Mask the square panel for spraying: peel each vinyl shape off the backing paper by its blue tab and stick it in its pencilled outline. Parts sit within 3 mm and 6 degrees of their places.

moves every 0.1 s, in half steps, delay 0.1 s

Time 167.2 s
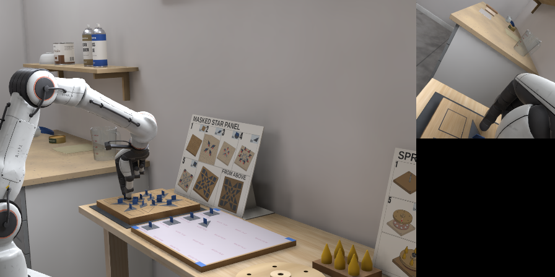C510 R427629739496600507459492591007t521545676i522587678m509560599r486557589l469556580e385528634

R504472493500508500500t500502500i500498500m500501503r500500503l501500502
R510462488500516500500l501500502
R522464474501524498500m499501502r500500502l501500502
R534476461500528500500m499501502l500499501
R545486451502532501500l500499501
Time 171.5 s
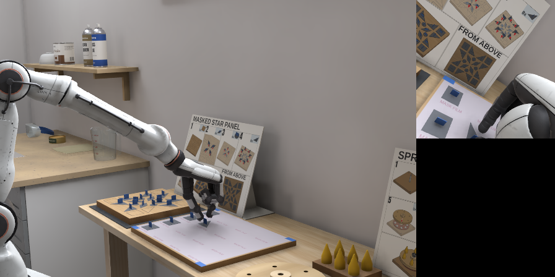C510 R495629670509599505590490543000t522552676i523581678m508562605r486557594l469556584e376522612

Rt500504500i500495500
R498500499t499504500i500495500
Rt499504500
Rt500502499i501496498r500500499
Rt501505498i501492497m500500497r500500497l501500498
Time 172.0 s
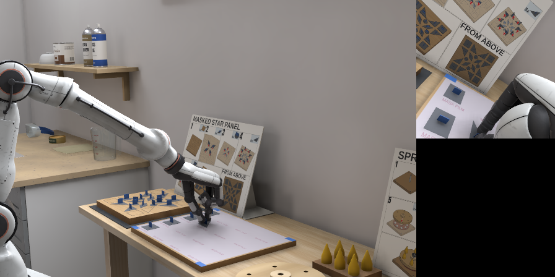C510 R495631671510599506590489543000t521556677i523576679m508562605r486557594l469556584e377522613

Rt501509497i502489496m501499495r500500496l501501496
R498496499t501509497i502491497m501500495r500500496
R498494499t501510497i502491497m500500495r500500496l501501496
R500488500m500500495r500500496l501501497
R497482500t501509497i501490497m500500496r500501496l501501497
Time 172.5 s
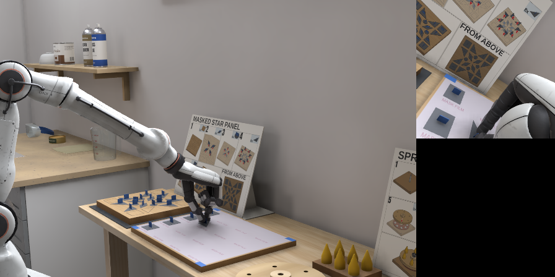C510 R495631670510599506590489543000t522557676i524574678m509561600r486557589l470557580e377522613

R489468506m500500496r500501496l500501497
R476460516m500500496r500501496l500501497
R453460533m500500496r499501496l500501497
R435470545m500501497r499501497l500501497
R431482549
